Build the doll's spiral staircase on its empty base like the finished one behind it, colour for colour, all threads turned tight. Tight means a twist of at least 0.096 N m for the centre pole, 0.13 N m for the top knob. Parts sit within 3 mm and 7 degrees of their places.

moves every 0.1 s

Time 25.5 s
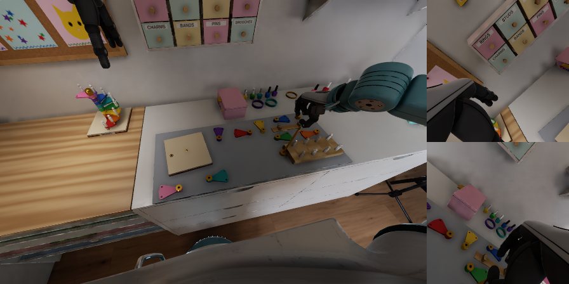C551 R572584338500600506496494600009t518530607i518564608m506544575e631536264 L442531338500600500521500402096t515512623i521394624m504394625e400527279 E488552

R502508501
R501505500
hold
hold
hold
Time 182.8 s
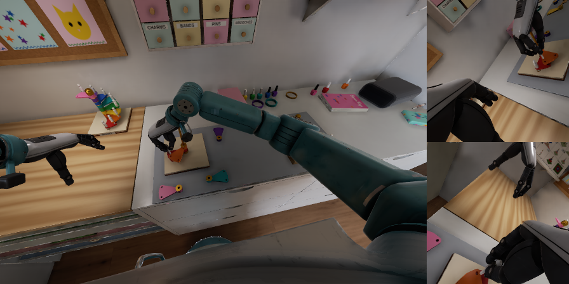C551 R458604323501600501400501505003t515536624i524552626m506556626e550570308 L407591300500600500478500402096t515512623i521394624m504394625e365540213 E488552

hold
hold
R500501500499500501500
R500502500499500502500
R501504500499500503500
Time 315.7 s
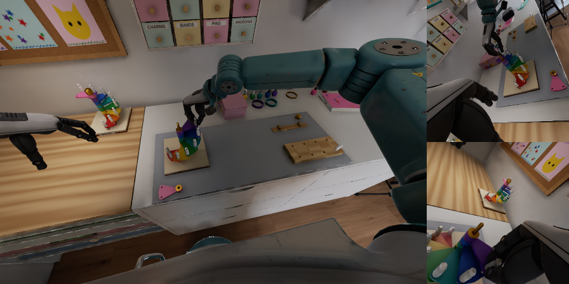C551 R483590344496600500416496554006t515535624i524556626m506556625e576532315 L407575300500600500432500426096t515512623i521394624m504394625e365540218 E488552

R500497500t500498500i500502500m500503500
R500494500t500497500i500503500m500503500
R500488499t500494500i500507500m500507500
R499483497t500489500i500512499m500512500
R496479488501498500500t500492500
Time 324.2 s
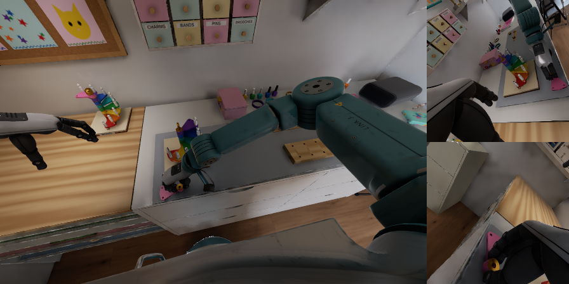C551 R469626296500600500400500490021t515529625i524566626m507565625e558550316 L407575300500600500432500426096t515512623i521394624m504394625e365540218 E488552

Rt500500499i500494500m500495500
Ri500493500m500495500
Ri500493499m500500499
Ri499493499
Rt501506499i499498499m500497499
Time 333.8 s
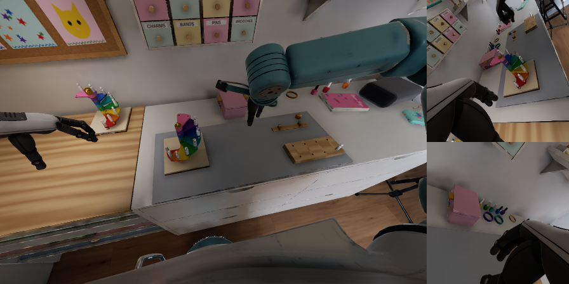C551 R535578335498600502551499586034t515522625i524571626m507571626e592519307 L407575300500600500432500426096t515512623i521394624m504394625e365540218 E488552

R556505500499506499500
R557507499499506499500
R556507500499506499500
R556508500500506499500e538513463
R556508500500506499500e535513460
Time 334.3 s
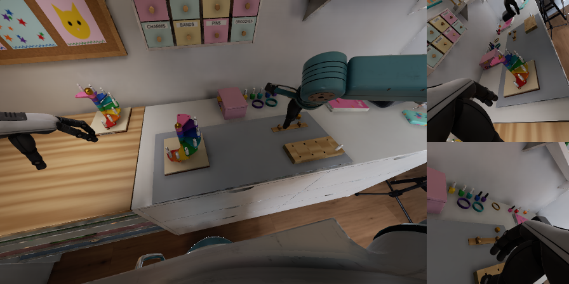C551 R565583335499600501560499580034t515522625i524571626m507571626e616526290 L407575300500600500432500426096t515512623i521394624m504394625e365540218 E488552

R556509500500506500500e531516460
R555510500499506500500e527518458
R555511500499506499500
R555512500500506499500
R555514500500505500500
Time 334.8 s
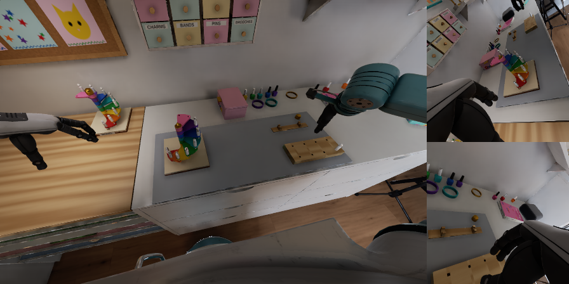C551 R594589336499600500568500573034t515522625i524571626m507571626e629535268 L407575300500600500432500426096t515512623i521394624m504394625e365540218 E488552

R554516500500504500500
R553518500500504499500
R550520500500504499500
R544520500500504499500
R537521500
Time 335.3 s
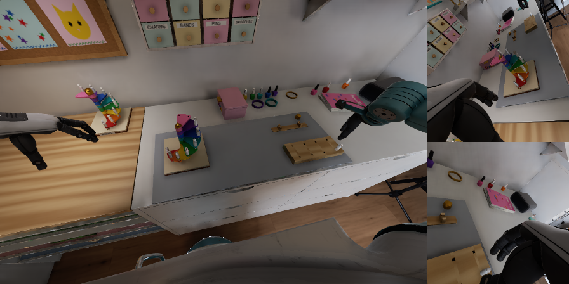C551 R621599336500600499573500568034t515522625i524571626m507571626e633540253 L407575300500600500432500426096t515512623i521394624m504394625e365540218 E488552

R528521500500502500500
R520520500
R512518500
R506515500
R502510500
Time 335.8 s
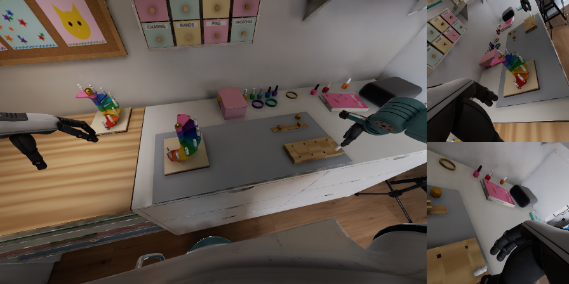C551 R628608335500600499574501567034t515522625i524571626m507571626e633540252 L407575300500600500432500426096t515512623i521394624m504394625e365540218 E488552

R500505500
hold
hold
hold
R500502500t500506500i500494500m500494500
R501505501
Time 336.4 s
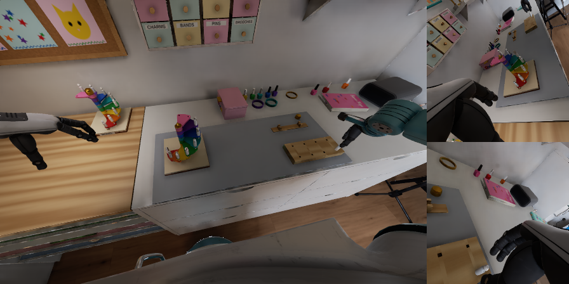C551 R628610336500600499574501567029t515524625i524568626m507569626e633540252 L407575300500600500432500426096t515512623i521394624m504394625e365540218 E488552

R502508501t500506500i500494500m500494500
R502510501t500505500i500494500m500494500
R501513500t500505500i500494500m500494500
R500515500t500505500i500494500m500494500
R500515500t500505500i499493500m500494500
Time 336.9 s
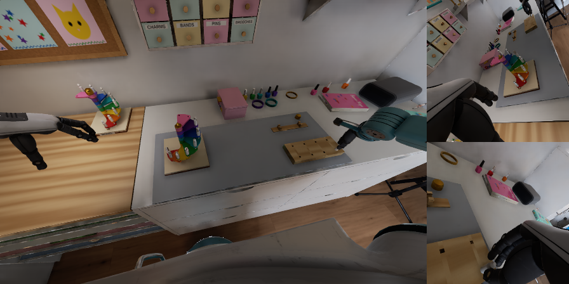C551 R629616336500600499574501567012t516532625i524559626m507559626e633540254 L407575300500600500432500426096t515512623i521394624m504394625e365540218 E488552

R500513500t499505500i499494500m500494500
R500507500t499505500i500493500m500494500
Rt500501499i500494499
R500501499t501505498i500497498m500498498
hold
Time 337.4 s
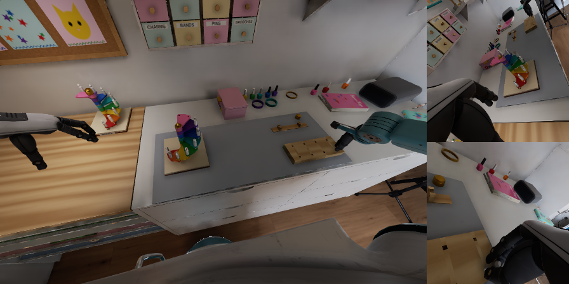C551 R629619336500600499574500567005t515534624i524553625m507555626e633540256 L407575300500600500432500426096t515512623i521394624m504394625e365540218 E488552

Ri499500499
hold
hold
hold
hold
hold
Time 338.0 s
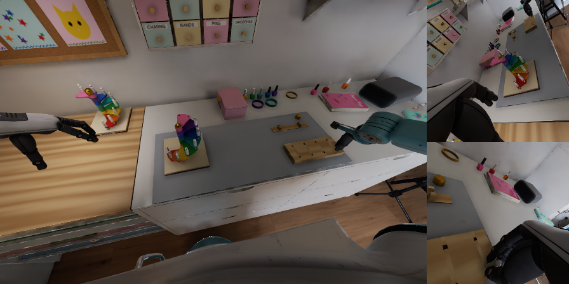C551 R629619336500600499574501567005t515535624i524555625m507555625e633540256 L407575300500600500432500426096t515512623i521394624m504394625e365540218 E488552

hold
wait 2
R500496500
R500491500
R499483500
R495475501500499500500
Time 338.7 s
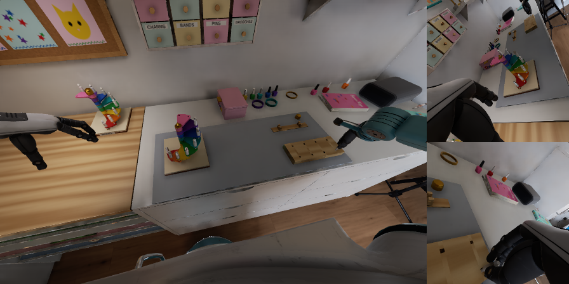C551 R629614336500600499574501567004t516536624i524555625m507555625e633540254 L407575300500600500432500426096t515512623i521394624m504394625e365540218 E488552

R486467502500495500500
R476462503500491500500i500498499
R466462503500486500500t500502500
R458464504500482500500
R452468505500479500500
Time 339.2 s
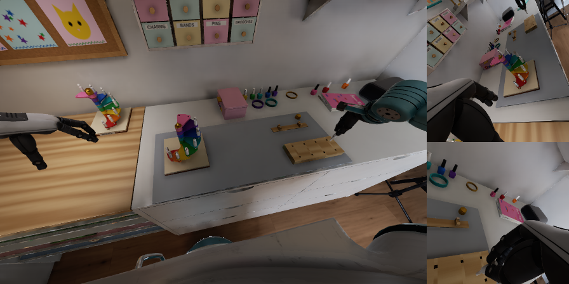C551 R615596337500600500559500580002t516537624i524553625m507555625e633539252 L407575300500600500432500426096t515512623i521394624m504394625e365540218 E488552

R448472505500477500500t500502499
R446476505500474500500m499498499
R446478506500472501500
R445481506499471501500
R444483506499470501500m500499500
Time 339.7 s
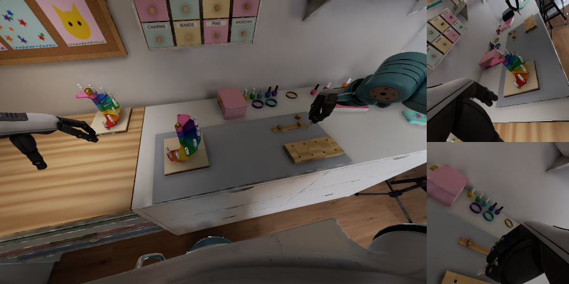C551 R583582340501600499509501600001t516537624i524553625m506554624e632537261 L407575300500600500432500426096t515512623i521394624m504394625e365540218 E488552

R443485506500469500500
R443486505500469500500e489489530
R443488505500468501500e486487532 Le499497499
R443489506500468501500e483486533
R443491506500468501500e479488536
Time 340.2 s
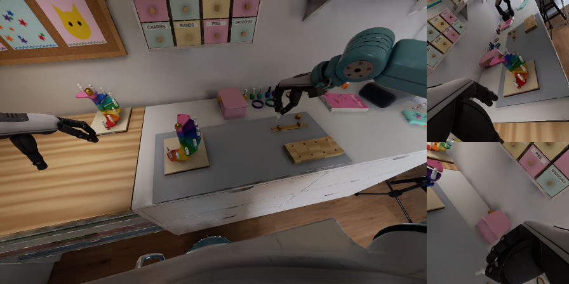C551 R552576343501600500452501588001t516537624i524553625m506554625e624531278 L407575300500600500432500426096t515512623i521394624m504394625e365539218 E488552

R442491506500468501500e473488537
R442493505500468501500e470490539
R442493506500469500500e465491539
R442495506500470500500e460493538
R441496506500471501500e457494535
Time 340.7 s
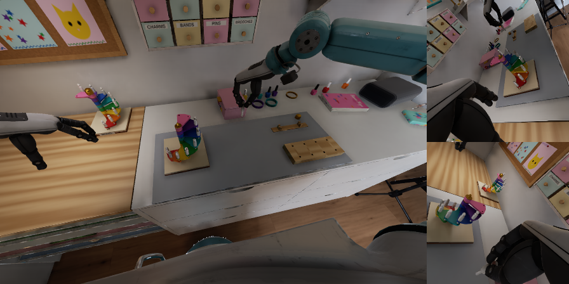C551 R521572346501600499412501548001t516537624i524553625m506554625e607525298 L407575300500600500432500426096t515512623i521394624m504394625e365539218 E488552

R442497505501473501500e453500533
R442498505501475501500e450504530
R445500505500478500500e449505525
R448500505500481500500e449506520
R454502504501484500500e452505515
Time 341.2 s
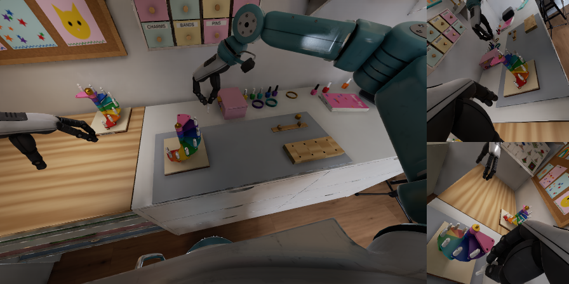C551 R491571348501600500400501508001t516537624i524553625m506554625e580526313 L407575300500600500432500426096t515512623i521394624m504394625e365539218 E488552

R461503504501488501500e459506510
R468504504500492501500e465504506
R474506503500495500500e470504504
R481509502501497500500
R488511501
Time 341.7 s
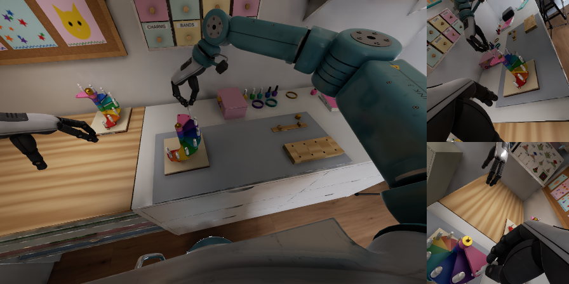C551 R477575350500600500400500496001t516537624i524553625m506554625e562529316 L407575300500600500432500426096t515512623i521394624m504394625e365539218 E488552

R495509501
R499508500
hold
hold
R500500500
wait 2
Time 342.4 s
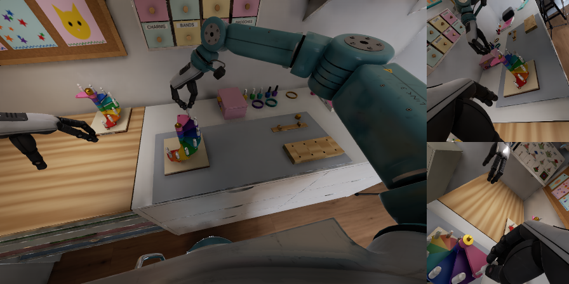C551 R476578350500600500400500496001t516538624i524553625m506554625e561531317 L407575300500600500432500426096t515512623i521394624m504394625e365539218 E488552

R500499500
R500498500
R500497500
R500497500501500501500
R500497500502500504500
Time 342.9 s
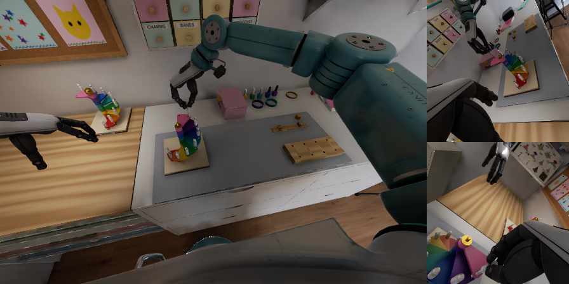C551 R476577350500600501400500496001t516538624i524553625m506554625e561531317 L407575300500600500432500426096t515512623i521394624m504394625e365539218 E488552

R501498500503500505500
R502500500502500504500
R501501500501500503500
hold
hold
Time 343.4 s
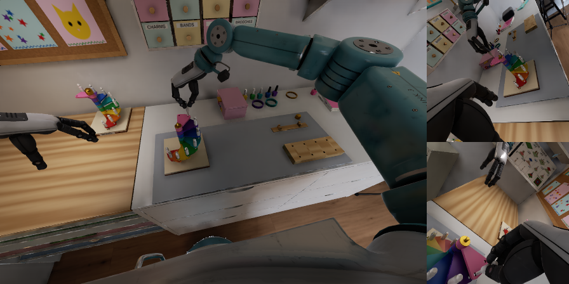C551 R476576350493600504400493496001t516538624i524553625m506554625e565532316 L407575300500600500432500426096t515512623i521394624m504394625e365539218 E488552

hold
R500501500
hold
R500502500
R500504500
R500506500
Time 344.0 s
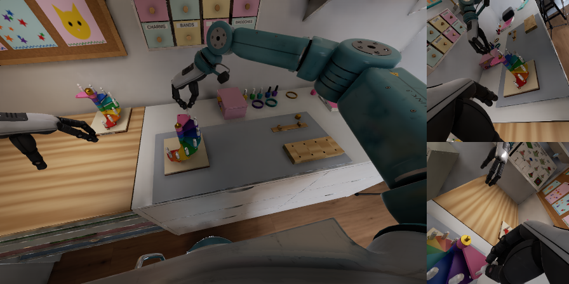C551 R476578350493600504400493496001t516538624i524553625m506554625e565533316 L407575300500600500432500426096t515512623i521394624m504394625e365539218 E488552

R500507500
R500508500
R500508500
R501508500
R501508500
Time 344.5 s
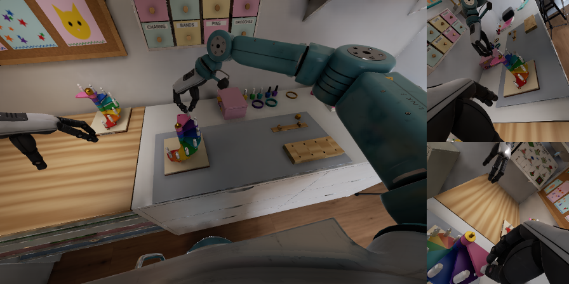C551 R476582350493600504400493496001t516538624i524553625m506554625e565535317 L407575300500600500432500426096t515512623i521394624m504394625e365539218 E488552

R500506500
R500504500
hold
hold
hold
Rt499500500i500501501m500501500
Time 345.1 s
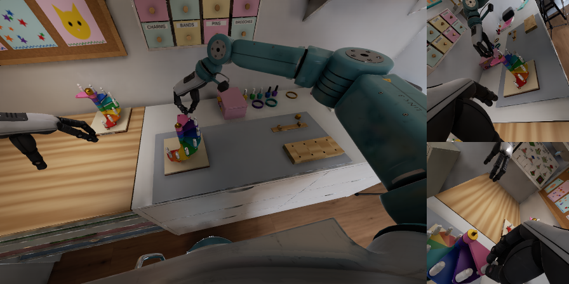C551 R476583350493600504400493496001t516538624i524553625m506554625e565536317 L407575300500600500432500426096t515512623i521394624m504394625e365539218 E488552

R500499500t499493501i501509502m501508501
Rt499485501i500516501m500515501
R500499500t500483501i500516500m500518500
R500497500t500488500i499513499
R500493500
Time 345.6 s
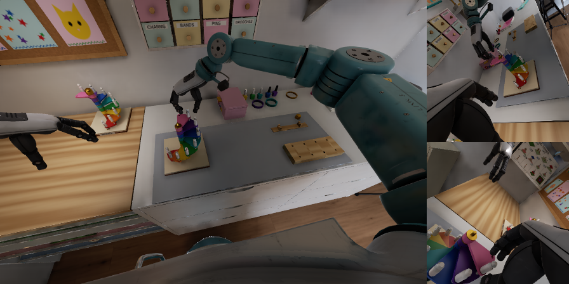C551 R476582350493600504400493496036t515521625i524572625m506573625e565536316 L407575300500600500432500426096t515512623i521394624m504394625e365539218 E488552

R501487500m500502500
R505481502500501501500e505488499
R517480505500504501500
R530482509500507500500
R544489514500511499500
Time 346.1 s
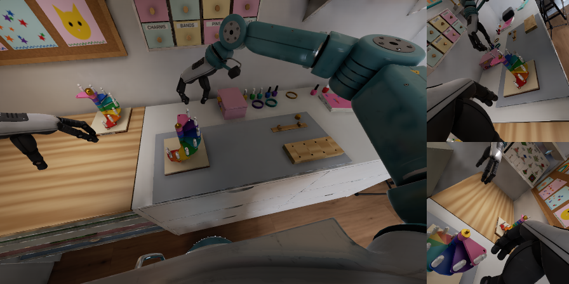C551 R485573353493600505400493504039t515520624i524574625m506574625e572531316 L407576300500600500432500426096t515512623i521394624m504394625e365539218 E488552

R553494516499515499500e543493488
R557498517499519499500e546493484
R557501517499522499500e542496483
R557503517499524499500e539495481
R557504518499526499500
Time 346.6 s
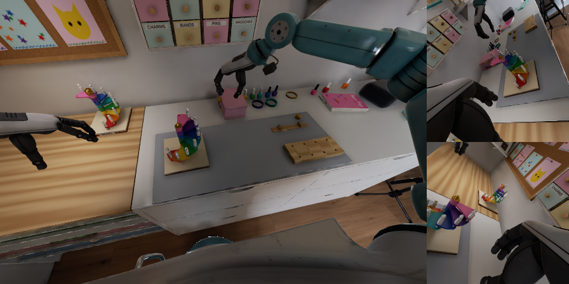C551 R516573362496600505409494541039t515520624i524574625m506574625e594528307 L407575300500600500432500426096t515512623i521394624m504394625e365539218 E488552

R556506518499527499500
R556507518499528499500
R556509517499529499500
R556510517499530499500
R556511517499530500500e517499485
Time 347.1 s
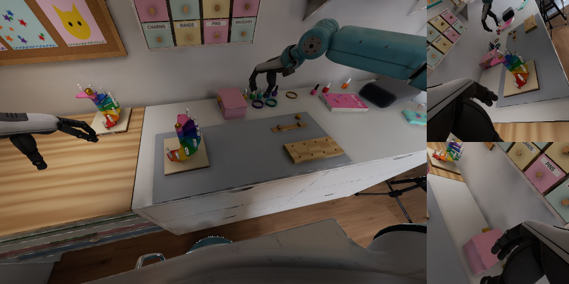C551 R546578372500600504443496582039t515520624i524574625m506574625e608529298 L407575300500600500432500426096t515512623i521394624m504394625e365539218 E488552

R555512518499530500500
R555514518499530500500
R555517517499530500500
R554519517499529500500
R553521517499527500500
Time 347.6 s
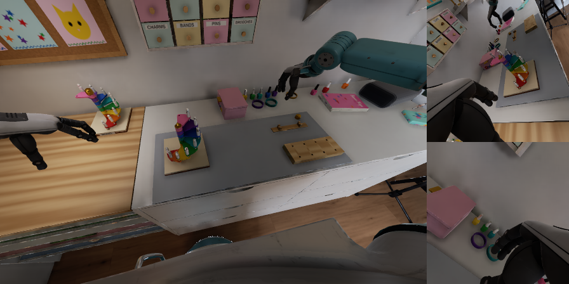C551 R576586381501600502494498600039t515520624i524574625m506574625e613531293 L407575300500600500432500426096t515512623i521394624m504394625e365539218 E488552

R552523516499526500500e498505503
R551526516499525500500e495504505
R548529515500523500500
R545533514500520500500
R538534512500516500500
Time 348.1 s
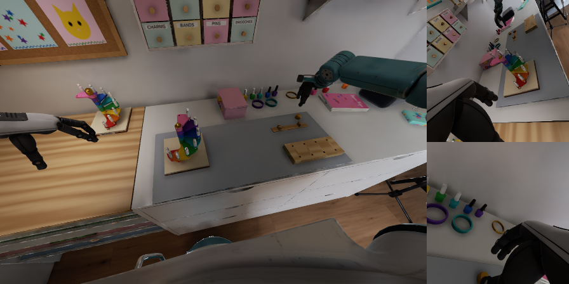C551 R602602389500600500535500594039t515520624i524574625m506574625e611535296 L407575300500600500432500426096t515512623i521394624m504394625e365539218 E488552

R530534510500513500500
R521531507500509500500
R515528505500505499500
R508523503500502499500
R504519501
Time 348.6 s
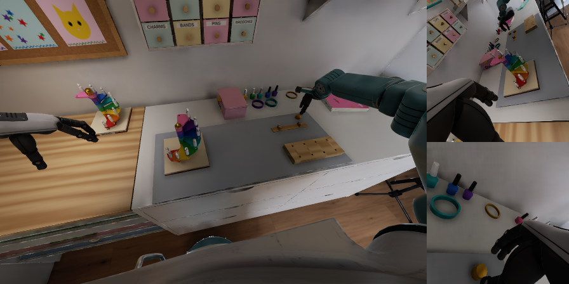C551 R611616392500600499546501589039t515520624i524574625m506574625e604544301 L407575300500600500432500426096t515512623i521394624m504394625e365539218 E488552

R502511501
R500505501
hold
hold
hold
R500504500
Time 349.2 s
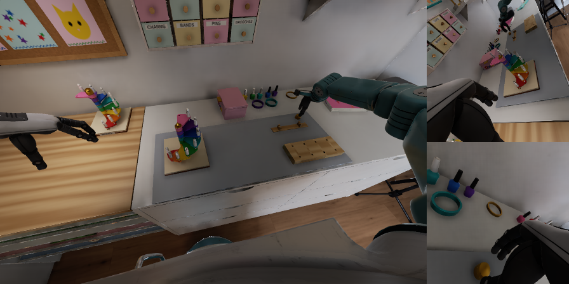C551 R611619392500600500546500589039t515520624i524574625m506574625e603546302 L407575300500600500432500426096t515512623i521394624m504394625e365539218 E488552

R500510500
R500515500
R500516500
R500513500
R500510500
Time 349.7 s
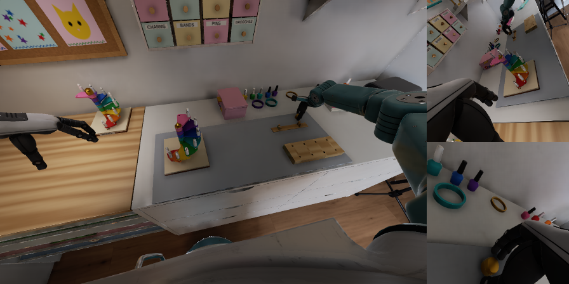C551 R611626392500600499546500589039t515520624i524574625m506574625e600550303 L407575300500600500432500426096t515512623i521394624m504394625e365539218 E488552

hold
hold
hold
Rt500506500i500496500m500495500
hold
Ri500496500m500495500
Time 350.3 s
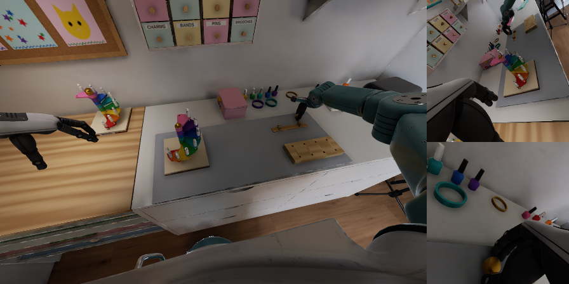C551 R611627392500600500546500589031t515524624i524570625m506570625e600550303 L407575300500600500432500426096t515512623i521394624m504394625e365539218 E488552

Rt500504500i500496500m500495500
Rt500504500i500496500m500495500
Rt500504500i500496500m500495500
Rt500504500i500496500m500495500
Rt500499500i500496500m500500499
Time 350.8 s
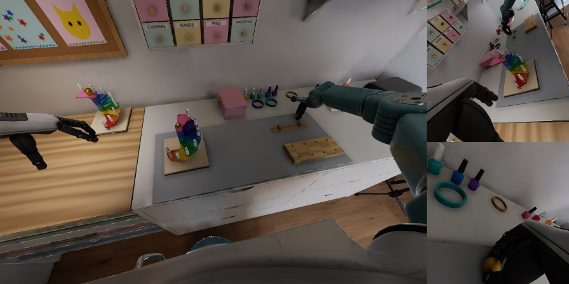C551 R611626392500600500546500589022t515528625i524565625m506564626e600550303 L407575300500600500432500426096t515512623i521394624m504394625e365539218 E488552

Ri500496500m500501500
Rt500504499i500499500m500497499
Rt501510498i500499499m500495499
hold
hold
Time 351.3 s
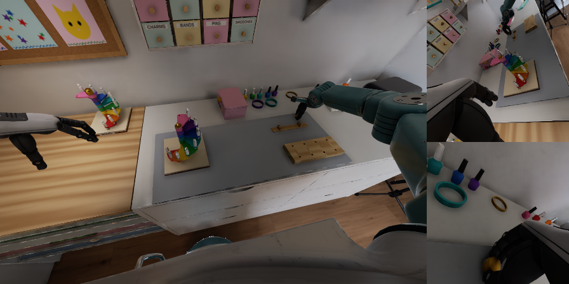C551 R611627392500600500546500589021t516529624i524565625m506564625e600550303 L407575300500600500432500426096t515512623i521394624m504394625e365539218 E488552

Ri499497499
Rm500495498
Rt500508498
hold
R500498500t500509498
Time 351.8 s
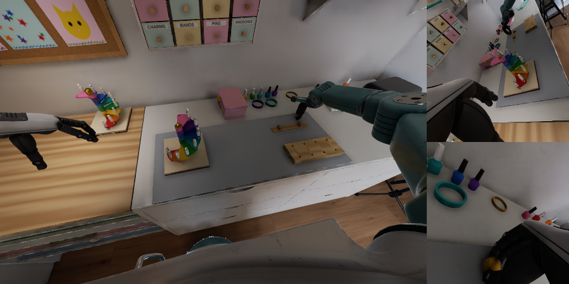C551 R611626392500600499546500589020t516529624i523565625m506564625e600550303 L407575300500600500432500426096t515512623i521394624m504394625e365539218 E488552

R499494500
R496484498500498500500
R490471496500495500500i500496499e516478492
R483461493500490500500e521473488
R474456490500485501500t500510497m500494498e522474485
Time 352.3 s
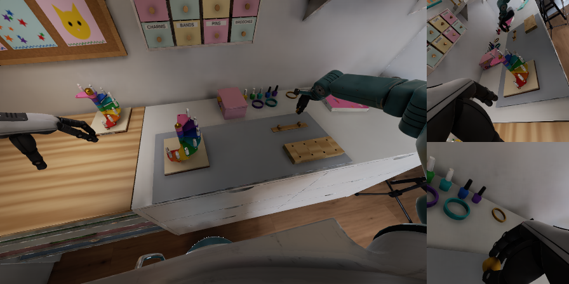C551 R605613390501600500536500593020t516529624i524564625m506564625e606542300 L407575300500600500432500426096t515512623i521394624m504394625e365539218 E488552

R467457486500480500500
R462459485500476500500
R458463483499474500500
R454467483499471501500
R452471482499469501500
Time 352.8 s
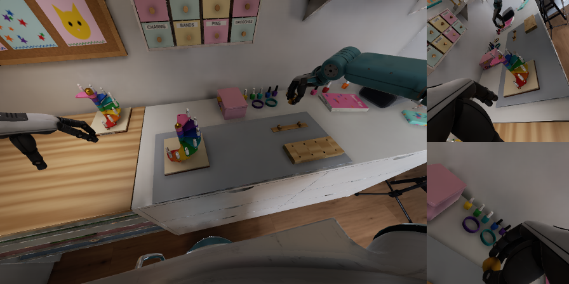C551 R584593381501600500491500600020t516529624i524564625m507564625e615534292 L407575300500600500432500426096t515512623i521394624m504394625e365539218 E488552

R451473481500468500500
R450476481500467500500e498492502
R449478481499465501500e494492506
R447480480499464501500e490496511
R447482480500464501500e488497512
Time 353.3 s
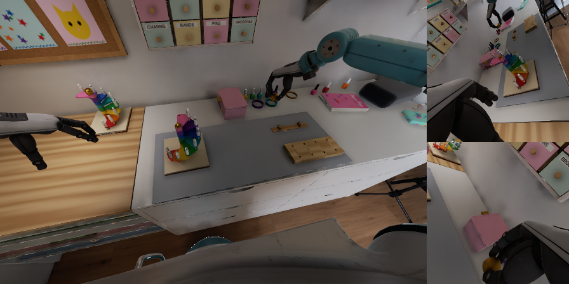C551 R557581370501600500434501575020t516529624i524564625m507564625e613531293 L407575300500600500432500426096t515512623i521394624m504394625e365539218 E488552

R446485480500463500500e483497517 Le501503502
R446486480500463500500e477497521
R446488479499464500500e473500523
R447488480499464501500e469498523
R447490479499464501500
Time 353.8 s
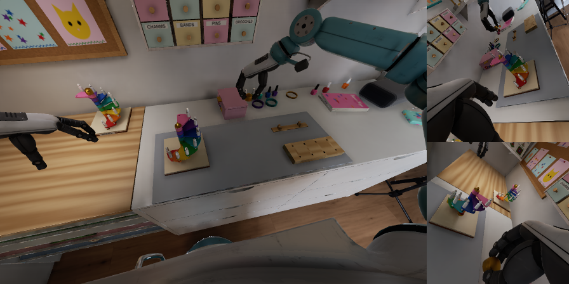C551 R529575359501600500402500517020t516529624i524564625m507564625e601530303 L407575300500600500432500426096t515512623i521394624m504394625e365540218 E488552

R446490479500465501500
R446493479500467500500
R446494480500469500500
R446495479500470500500e448498516
R446497479500471500500e444497512
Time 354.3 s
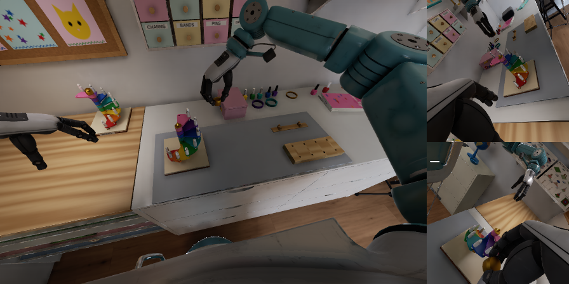C551 R500571348500600500409500459020t516529624i524564625m507564625e576530314 L407575300500600500432500426096t515512623i521394624m504394625e365540218 E488552

R447498480500474500500e443498507
R450499480500478500500e443500504
R455501482500482500500e448501499
R460502485500485500500e452501495
R467503487501489500500e460501495
